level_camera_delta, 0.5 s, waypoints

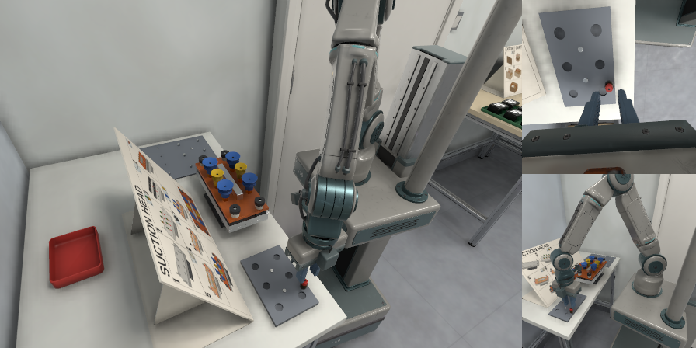R 137 552 356, 0 100 0, 87 0 49, 26. Base. Camera 621, 4 63 78, 100 -7 0

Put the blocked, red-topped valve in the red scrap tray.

R500529502499500500500 B500500500
